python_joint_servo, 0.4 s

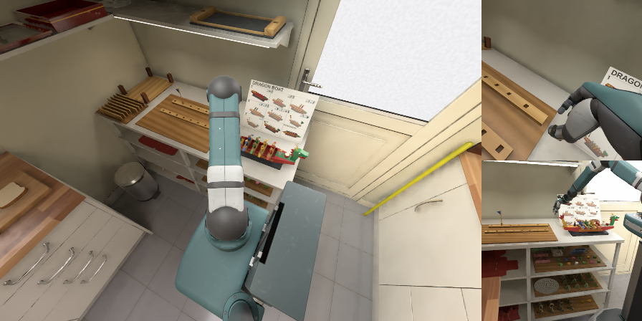R joints 63 54 82 -4 27, 415 -634 977, 35 -8 -93, 9 -99 12, 16, tips 15 25 124, 15 69 126, 7 44 74. Torso joints 730. Base. Head -65 55. Camera -29 107 1671, 24 -52 -82, -91 -42 0
arm.servo_j([1.099, 0.940, 1.437, -0.069, 0.480])
arm.gripper.move(0.016)
arm.move_thumb(0.015, 0.025, 0.124)
arm.move_index(0.015, 0.069, 0.126)
arm.move_middle(0.007, 0.044, 0.074)
torso.move(0.730)
base.move(0.000, 0.000, 0.000)
head.move(-1.134, 0.961)

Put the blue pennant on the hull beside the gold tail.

arm.servo_j([1.098, 1.083, 1.356, -0.145, 0.471])
arm.move_middle(0.006, 0.044, 0.074)
